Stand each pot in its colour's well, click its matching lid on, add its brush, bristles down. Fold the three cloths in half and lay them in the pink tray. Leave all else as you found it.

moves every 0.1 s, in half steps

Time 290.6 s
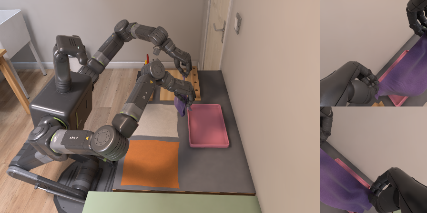C542 R517658435514599504598485510000t516543622i519558625m504557624r488553622l472555610e449643365 L520657486514599496406514530000t517452622i523441626m504451623r490457556l478459551e440627554

R504522486518502501500 L504486488509496493500
R504524488522500501500 L504484488509496493500
R505528491526500502500 L502482486511496491500
R505530493526500502500 L504480486511494491500
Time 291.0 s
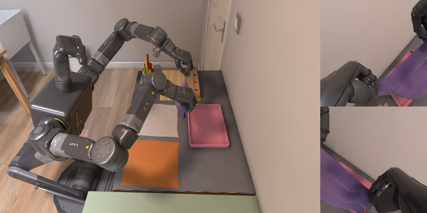C542 R519663434514597520599485507000t516543622i519558625m504557624r488553622l472555610e449650359 L521654483519598504406517529000t517452622i523441626m504451623r490457556l478459551e441624551

R507530495528500500500 L504480484511494491500
R506532497530500500500 L506480485514494490500
R508532499532500500500 L506478483514494490500
R508532503532500500500 L505476480514492490500
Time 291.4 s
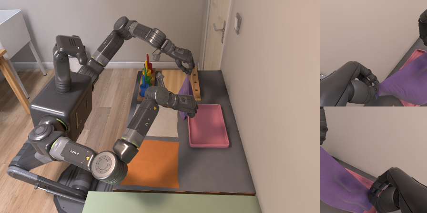C542 R520670434513591540599484504000t516543622i519558625m504557624r488553622l472555610e448661353 L523650480525596514406521526000t517452622i523441626m504451623r490457556l478459551e443620545

R507530507532500500500 L504476482514492490500
R509528511532500500500 L504478482514494488500e503474464
R510526514532500500500 L506478483514494488500
R510524516532500500500 L504478482514494490500
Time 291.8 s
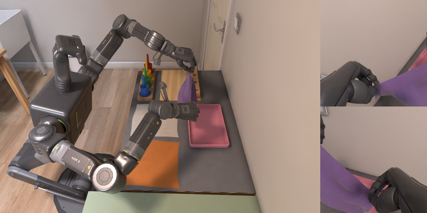C542 R523676437513579560599484500000t516543622i519558625m504557624r488553622l472555610e446672350 L525645477532591525407526524000t517452622i523441626m504451623r490457556l478459551e443614538

R508522517532500500500m500493497 L504480482514494490500
R510518518530500500500e496540501 L504480484514494490500e512496469
R509514519526500500500 L504480486511494491500e516502472
R507512521524500501500 L504482488509494491500e514500474
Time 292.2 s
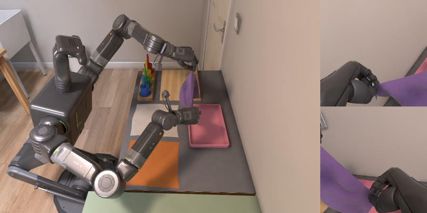C542 R525680442512564576599485497000t516543622i519558625m504557624r488553622l472555610e445681350 L527642474537586535407530522000t517452622i523441626m504451623r490457556l478459551e445613531

R505510521524500501500 L504482488509496491500
R505506519522500499500t503524488 L501486490509496493500
R504506515516500498500 L501488490509496495500
R503502510512500500500 L503490492505498495500
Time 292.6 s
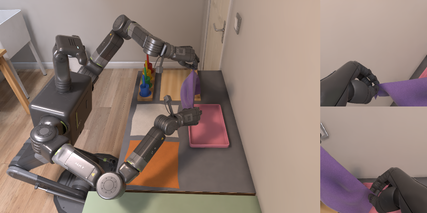C542 R527681446512552584599485495000t516543622i519558625m504557624r488553622l472555610e445687353 L528639472539583540408533521000t517452622i523441626m504451623r490457556l478459551e446611526

Ri501482493
R498498502
hold
Rl500499500
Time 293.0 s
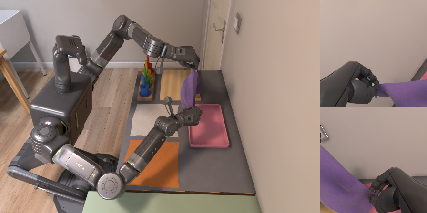C542 R527681447512549586599486494000t517543622i521558625m504557624r488553622l472555610e445688353 L529638472541581542409535521000t517452622i523441626m504451623r490457556l478459551e446611526

hold
hold
R500498502 L498498502
hold
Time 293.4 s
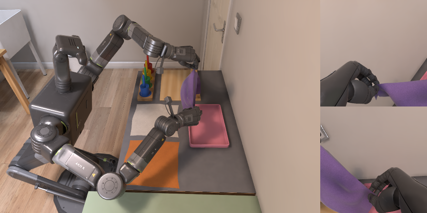C542 R527681447512549586599486494000t517543622i521558625m504557624r488553622l472554610e445688353 L529638472541581542409535521000t517452622i523441626m504451623r490457556l478459551e446611526

L498498502
hold
hold
hold
